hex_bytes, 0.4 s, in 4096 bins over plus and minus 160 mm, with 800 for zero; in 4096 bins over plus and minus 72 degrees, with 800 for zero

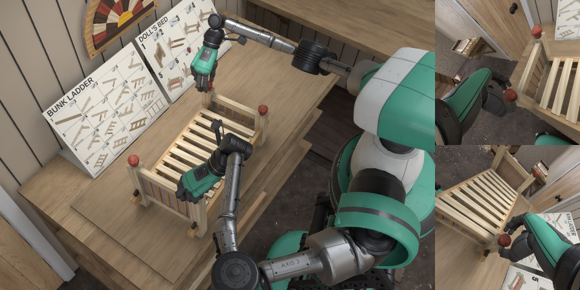R -39 1109 1046, 0 100 0, -47 0 -88, 39, tips 15 19 124, 23 74 125, 6 74 125, -10 40 66, -21 39 59. L -64 1043 573, -1 100 0, 95 1 32, 39, tips 15 -20 124, 24 -74 125, 7 -73 125, -10 -41 65, -22 -39 59. Base. Camera 1320, 0 82 58, 100 0 0

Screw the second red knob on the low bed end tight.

8048067F97F38007D99668008008008008008008008008008008008008008008008017FB8038037FF7D998980080080080080080080080080080080E804800800800800800800
